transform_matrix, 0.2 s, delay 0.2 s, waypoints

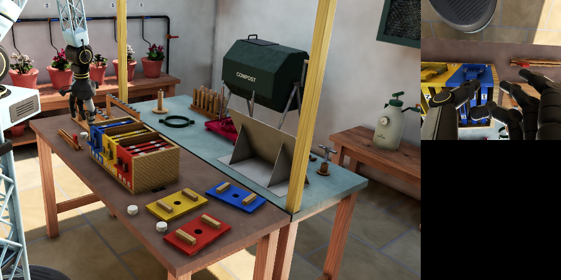R 499 -95 196, 11 0 -99, 60 80 7, 40, tips 0 -35 176, 30 67 178, 0 29 179, -30 -23 134. Base. Camera -967 -969 832, 90 20 -40, 25 -97 7
matrix: -0.792 0.600 0.110 0.499 0.604 0.797 0.003 -0.095 -0.086 0.069 -0.994 0.196; gripper: 0.040; thumb: 0.000 -0.035 0.176; index: 0.030 0.067 0.178; middle: 0.000 0.029 0.179; ring: -0.030 -0.023 0.134
base: 0.000 0.000 0.000

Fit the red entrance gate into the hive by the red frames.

matrix: -0.785 0.608 0.115 0.554 0.612 0.791 0.001 -0.015 -0.090 0.071 -0.993 0.194; gripper: 0.041; thumb: 0.000 -0.033 0.175; middle: 0.000 0.030 0.179
base: 0.000 0.000 0.001
